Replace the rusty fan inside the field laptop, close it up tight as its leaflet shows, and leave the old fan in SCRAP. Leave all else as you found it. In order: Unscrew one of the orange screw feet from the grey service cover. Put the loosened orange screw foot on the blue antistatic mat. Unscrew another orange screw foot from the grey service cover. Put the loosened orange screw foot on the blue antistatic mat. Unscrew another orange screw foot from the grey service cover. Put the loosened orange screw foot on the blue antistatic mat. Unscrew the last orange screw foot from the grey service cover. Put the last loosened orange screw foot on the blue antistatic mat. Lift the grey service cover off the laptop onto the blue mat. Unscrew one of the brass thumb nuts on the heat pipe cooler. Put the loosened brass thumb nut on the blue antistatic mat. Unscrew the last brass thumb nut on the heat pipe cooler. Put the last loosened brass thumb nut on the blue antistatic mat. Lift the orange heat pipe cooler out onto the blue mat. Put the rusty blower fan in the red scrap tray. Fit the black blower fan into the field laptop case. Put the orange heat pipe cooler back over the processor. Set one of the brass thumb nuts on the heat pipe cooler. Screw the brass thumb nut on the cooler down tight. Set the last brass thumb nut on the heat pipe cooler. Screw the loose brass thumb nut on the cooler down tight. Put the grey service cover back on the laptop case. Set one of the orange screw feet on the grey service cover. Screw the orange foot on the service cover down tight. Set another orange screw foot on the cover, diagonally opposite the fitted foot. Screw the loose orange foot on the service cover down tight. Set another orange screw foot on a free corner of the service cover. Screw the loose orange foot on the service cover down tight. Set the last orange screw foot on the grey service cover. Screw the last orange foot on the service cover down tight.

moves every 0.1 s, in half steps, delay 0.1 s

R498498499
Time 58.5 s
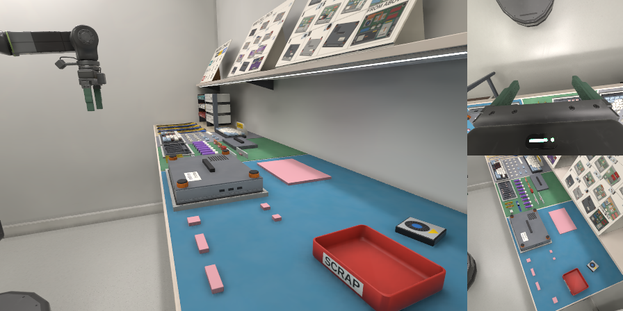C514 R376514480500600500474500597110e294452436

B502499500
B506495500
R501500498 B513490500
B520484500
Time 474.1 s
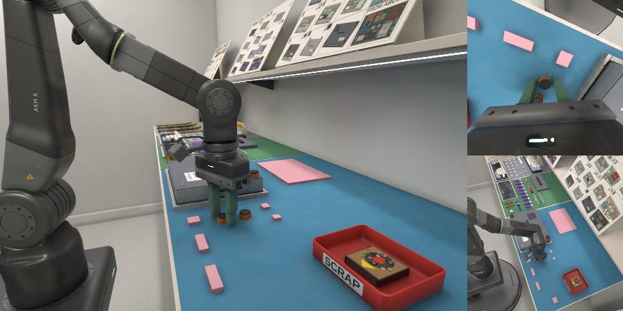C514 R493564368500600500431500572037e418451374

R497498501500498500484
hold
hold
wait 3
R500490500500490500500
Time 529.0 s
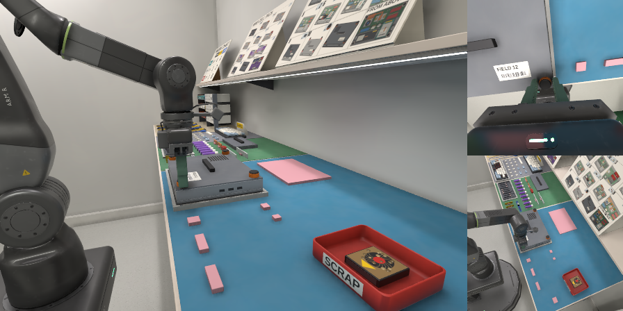C514 R469552389500600500526500403031e391448368

hold
R500500500500502500489
R500500500500506500500
R500500500500518500500
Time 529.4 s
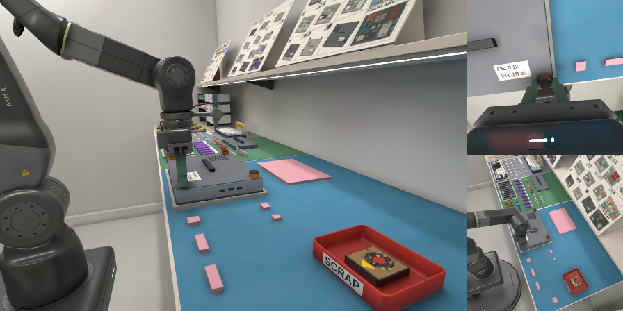C514 R469552389500600500524500403031e391448368

R500500500498558499500
R500500500498598499500
R500500500500618500500
R500500500501622498500
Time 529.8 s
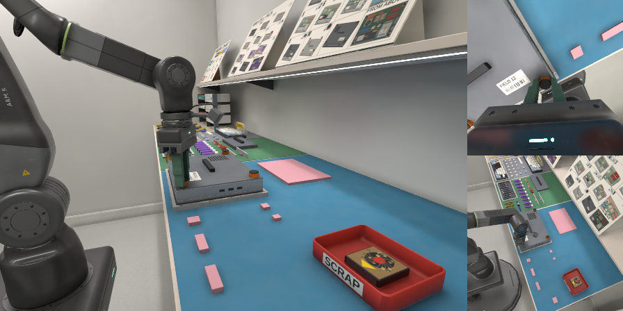C514 R469552389500600500464500407024e391448368

R500500500500622500500
R500500500500622500500
R500500500500622500500
R500500500500622500500
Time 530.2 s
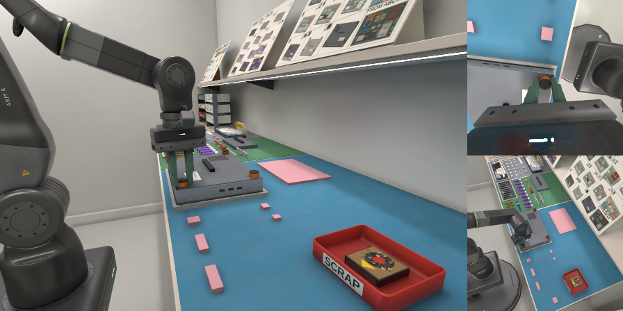C514 R469552388500600500405500469024e391448368

R502500501500622500500
R502500501500622500500
R502500501500622500500
R502500501500622500500
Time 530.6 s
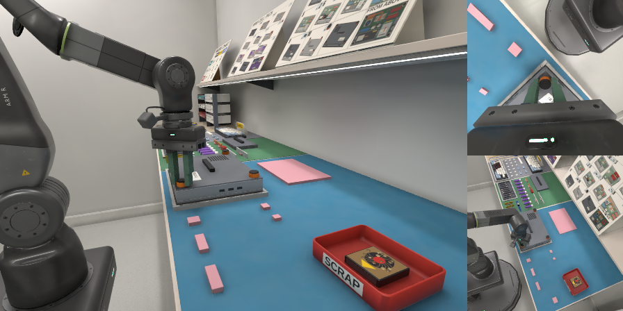C514 R469552388500600500417500555024e391448368

R502500501500622500500
R502500501500622500500
R502500501500622500500
R502500501498622499500
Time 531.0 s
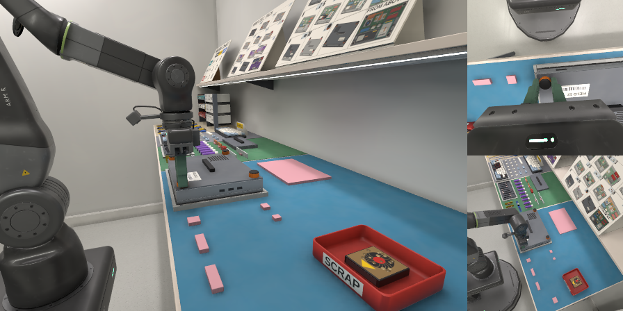C514 R469552389500600500491500600024e391448368

R502500501498622499500
R502500501501622498500
R502500501501622498500
R503500499500622500500
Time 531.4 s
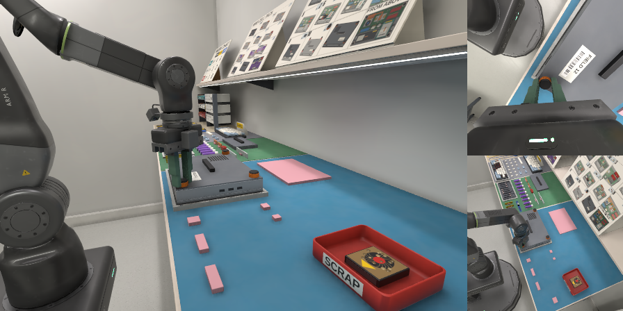C514 R469552389500600500572500569024e391448368

R503500499500622500500
R503500499500622500500
R503500499498622499500
R501500498498622499500
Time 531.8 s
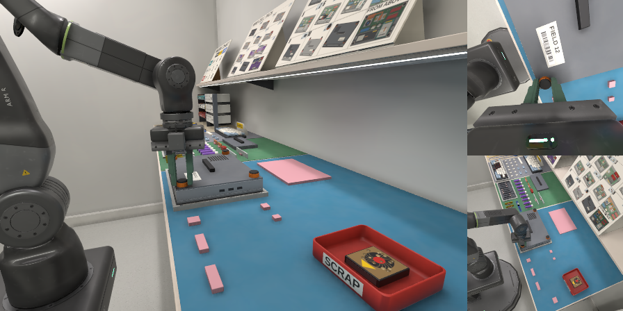C514 R469552389500600500599500487024e391448368

R500500500498622499500
R500500500501614498500
R500500500501574498500
hold
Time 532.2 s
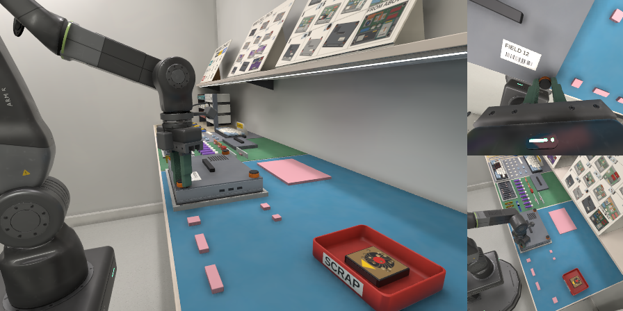C514 R469552389500600500563500423024e391448368

hold
hold
R500500500500494500510
R500500500498480499507
R500500500498442499500
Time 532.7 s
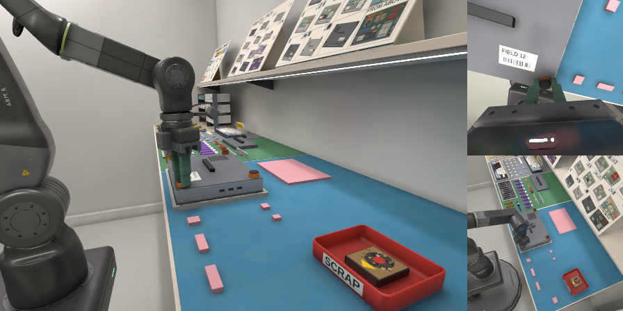C514 R469552389500600500564500423024e391448368

R500500500500402500500
R500500500500382500500
R500500500500378500500
R500500500500378500500
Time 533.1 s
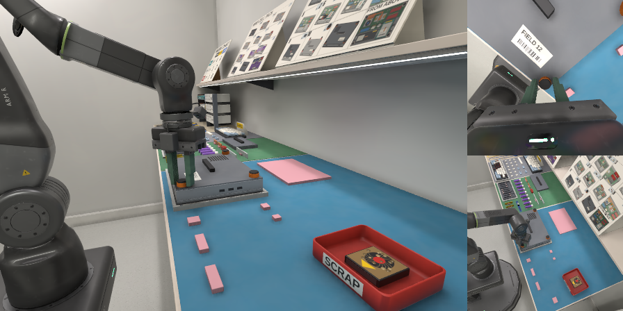C514 R469552389500600500599500484031e391448368

R501500498499378502500
R501500498499378502500
R500500500500378500500
R500498500500378500500
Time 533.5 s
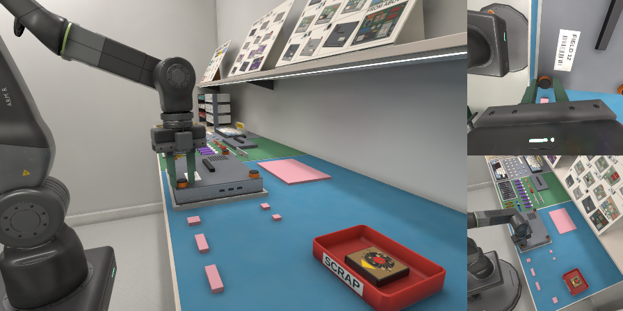C514 R469552388500600500574500567031e391448368

R500498500500378500500
R500500500500378500500
R500500500500378500500
R500500500500378500500
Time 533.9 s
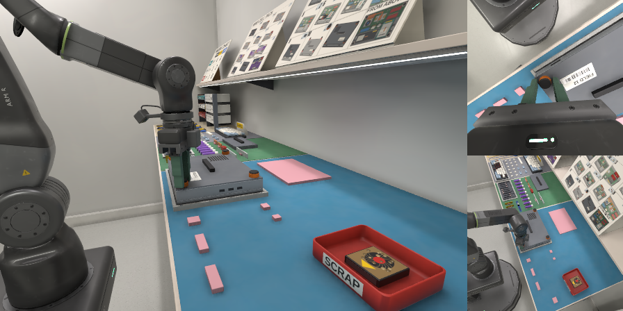C514 R469552389500600500494500600031e391448368

R500500500500378500500
R500500500500378500500
R500500500500378500500
R500500500500378500500
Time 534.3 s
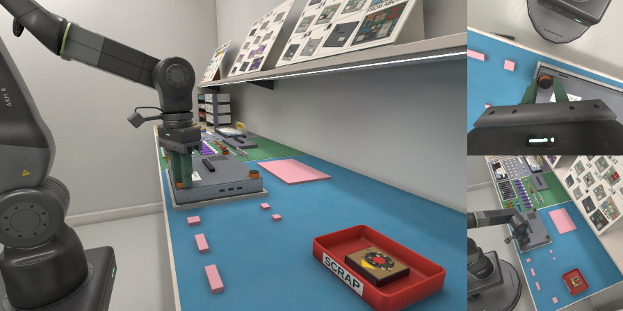C514 R469552389500600500418500558031e391448368

R500500500500378500500
R498500499500378500500
R498498499498378499500
R500498500498378499500
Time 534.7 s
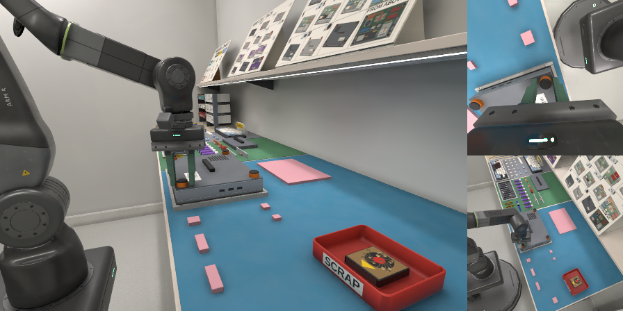C514 R469552388500600500404500472031e391448368

R500500500500378500500
R500500500500380500500
R500500500500380500500
R500500500500378500500
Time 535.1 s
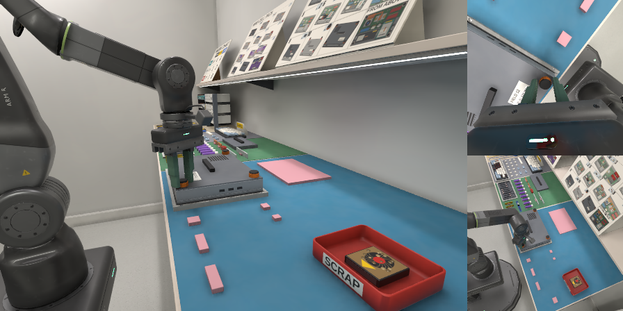C514 R469552389500600500461500408031e391448368

R500500500500386500500
R500500500500428500500
R500500500500472500500
hold
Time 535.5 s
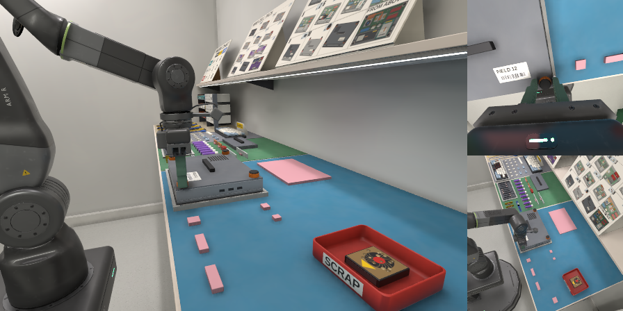C514 R469552389500600500525500403031e391448368

hold
R500500500500508500489
R500500500500520500500
R500500500500558500500
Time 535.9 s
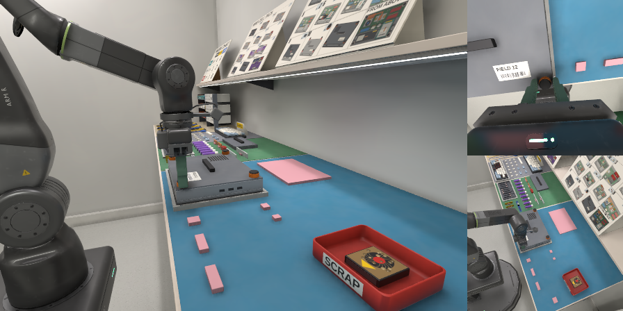C514 R469552389500600500522500403031e391448368

R500500500500598500500
R500500500500618500500
R500500500500622500500
R500500500500622500500
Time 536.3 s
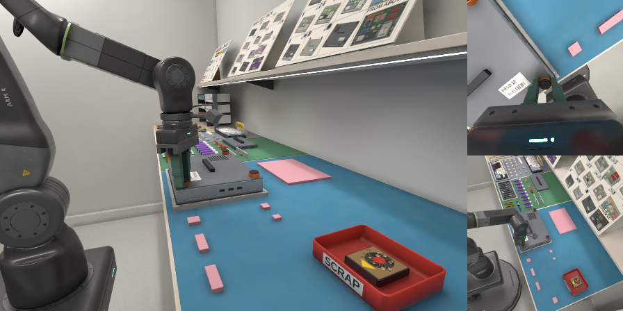C514 R469552388500600500454500411025e391448368

R499500502500622500500
R499500502500622500500
R499500502500622500500
R499500502500622500500
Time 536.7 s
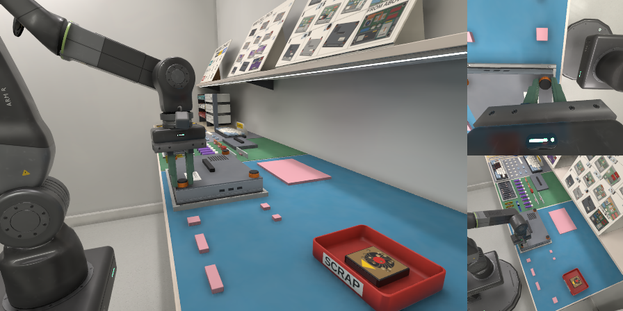C514 R469552388500600500402500481025e391448368

R501500503500622500500
R501500503500622500500
R502500501500622500500
R502500501501622498500
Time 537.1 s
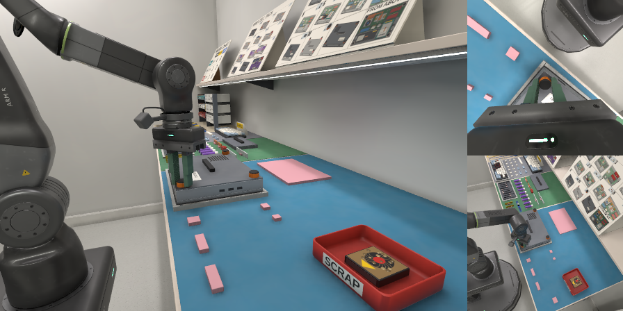C514 R469552388499600500424500564025e391448368

R502500501501622498500
R502500501500622500500
R502500501500622500500
R502500501498622499500
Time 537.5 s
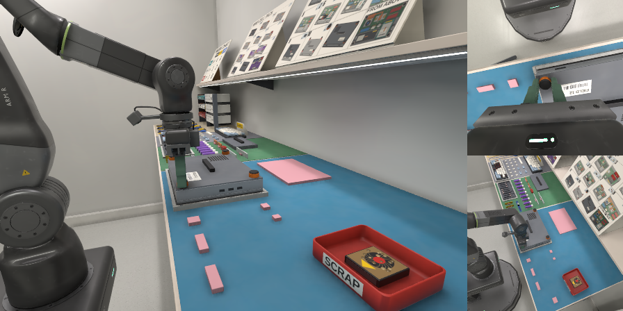C514 R468552389499600500502500600025e391448368

R502500501498622499500
R503500499499622497500
R503500499499622497500
R503500499500622500500
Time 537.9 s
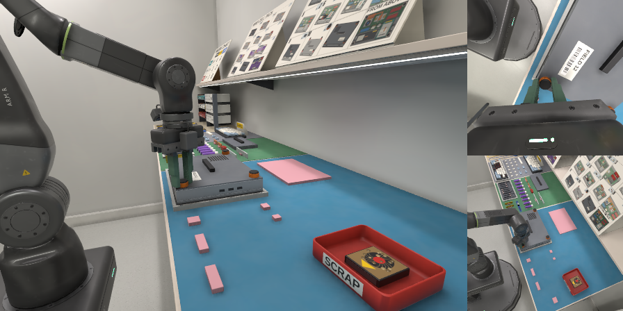C514 R469552389500600500580500561025e391448368

R503500499500622500500
R501500498498622499500
R501500498498622499500
R501500498498622499500
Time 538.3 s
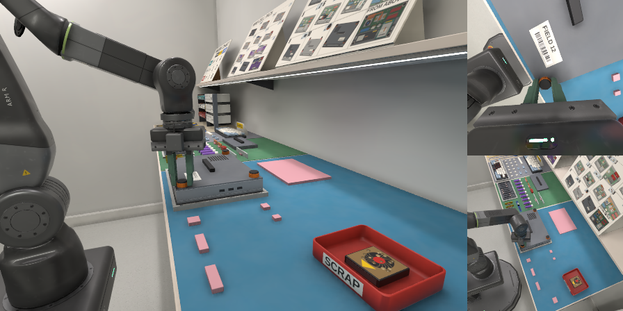C514 R469552389499600500597500476025e391448368

R501500498500614500500
R501500498500572500500
R500500500498528499500
hold
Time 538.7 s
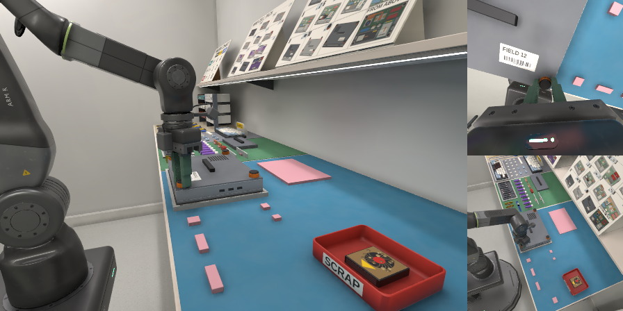C514 R469552389499600500562501422025e391448368

hold
R501500498501494498510
R501500498501480498506
R501500498500442500500
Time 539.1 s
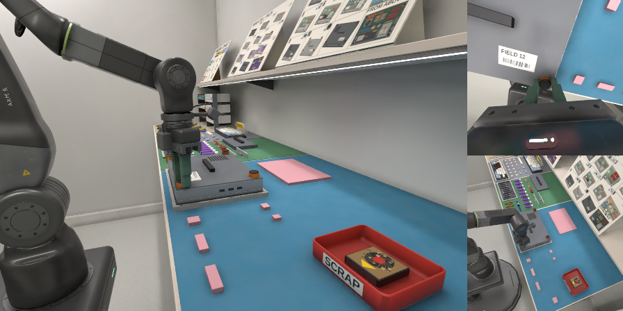C514 R469552389500600500564500423026e391448368

R500500500500402500500
R500500500500382500500
R498498499500378500500
R500498500500378500500
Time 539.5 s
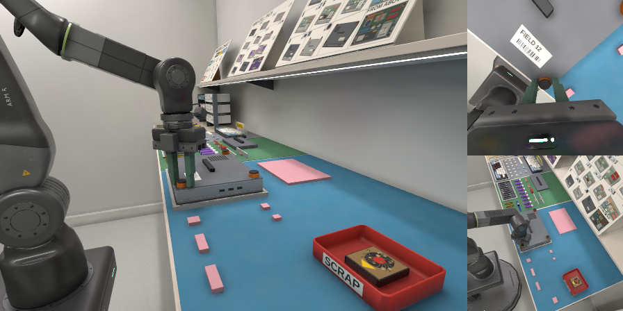C514 R469553388500600500599500483031e391448368

R500500500500378500500
R500500500500378500500
R500500500500378500500
R500500500500378500500
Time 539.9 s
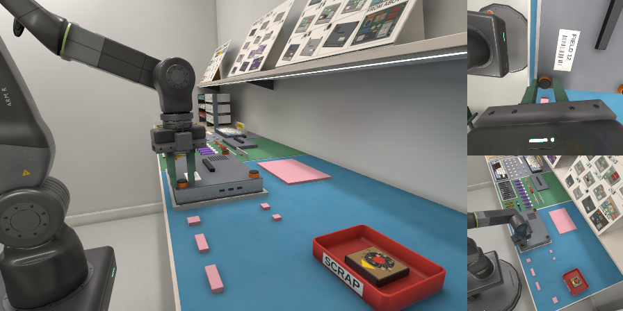C514 R469552388500600500575500566031e391448368

R500500500499378502500
R500500500499378502500
R500500500500378500500
R500498500500378500500
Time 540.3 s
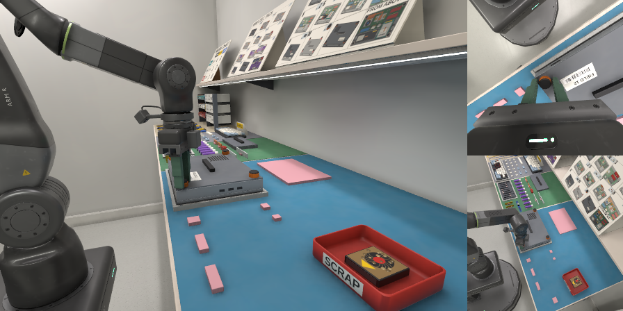C514 R469552389500600500495500600031e391448368

R498498499500378500500
R500500500500378500500
R500500500500378500500
R500500500500378500500
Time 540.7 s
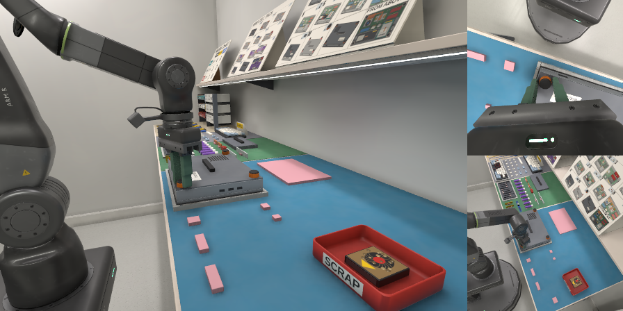C514 R469552389500600500419500558031e391448368

R500500500500378500500
R500500500500378500500
R500500500500378500500
R500500500500378500500
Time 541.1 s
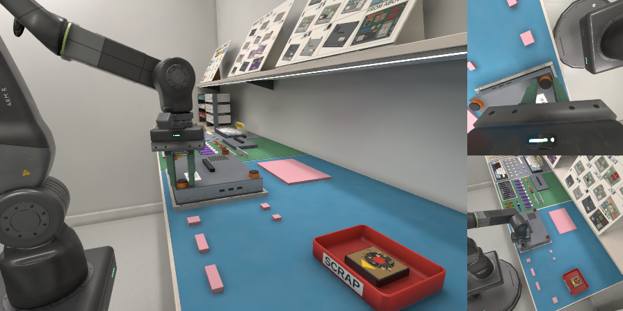C514 R469552389500600500404500473031e391448368

R500500500500378500500
R500500500500378500500
R500500500500386500500
R500500500500428500500
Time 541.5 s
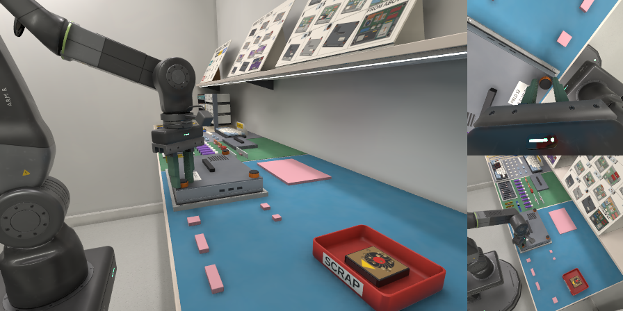C514 R469552389500600500461500408031e391448368

R498498499500474500500
R498498499500496500500
R500500500
R500500500500502500485
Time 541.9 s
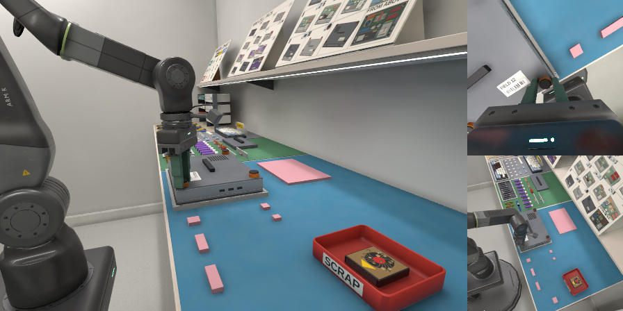C514 R469552389500600500482500402031e391448368

R500500500500506500500
R500500500500518500500
R500500500500558500500
R500500500500598500500
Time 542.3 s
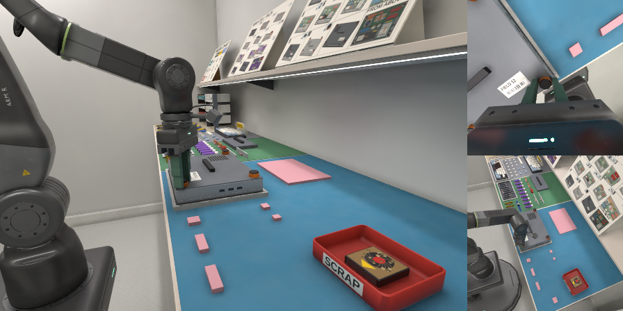C514 R469552389500600500471500404025e391448368

R500500500500618500500
R500500500500622500500
R500500500500622500500
R500500500500622500500
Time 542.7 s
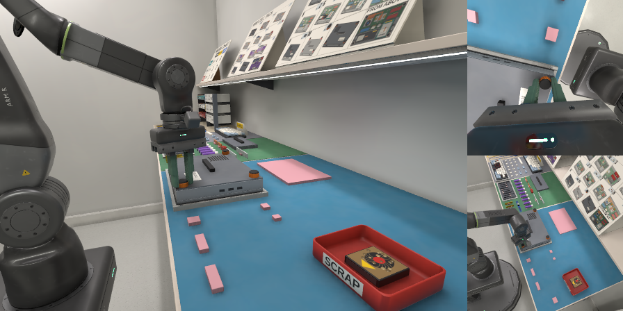C514 R469552388500600500409500459025e391448368

R500500500500622500500
R502500501500622500500
R502500501500622500500
R502500501500622500500
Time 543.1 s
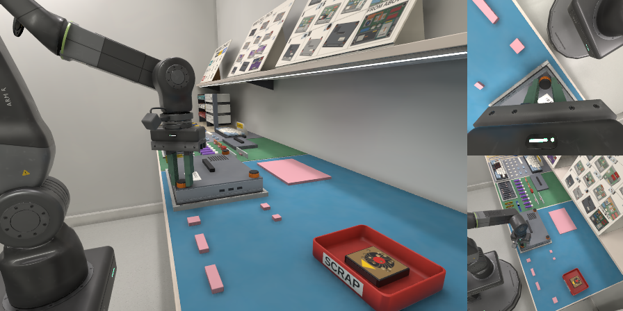C514 R469552388500600500411500546025e391448368

R502498501500622500500
R502498501500622500500
R502498501500622500500
R502498501500622500500
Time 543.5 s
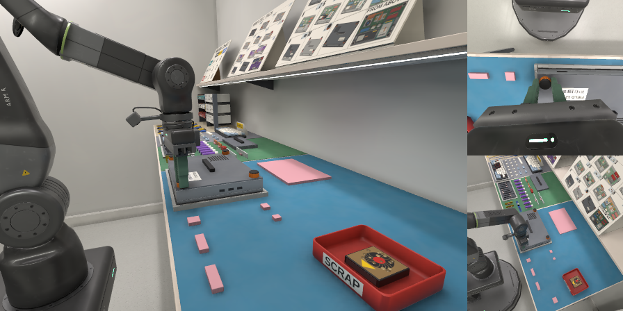C514 R469552389500600500480500598025e391448368

R502498501500622500500
R502498501500622500500
R500498500500624500500
R500498500500624500500
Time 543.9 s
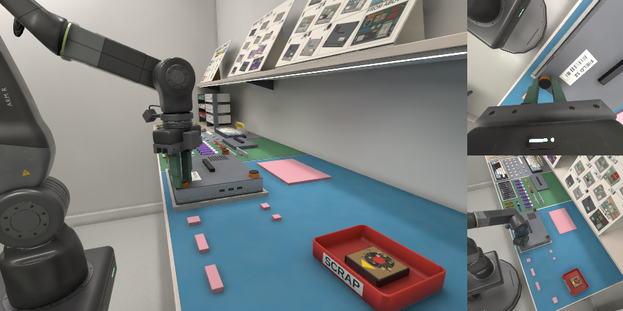C514 R469552388500600500563500577025e391448368

R500500500500626500500
R500500500500626500500
R501500503500624500500
R502500501500624500500
